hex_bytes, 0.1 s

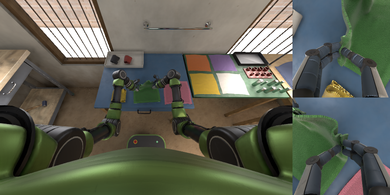R 72 739 509, -35 80 49, 65 -18 74, 2, tips 0 -8 143, 12 12 146, -12 9 145. L -78 739 490, 35 80 49, 41 34 -85, 0, tips 0 8 143, 12 -10 145, -12 -9 145. Base. Head 0 63. Camera 1575, 0 89 45, 100 0 0

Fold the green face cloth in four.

7F37E37E27E582F73BFFF80081080180080080080080080080381D7E182D829884FFF800800800800800800800800800800800800800800
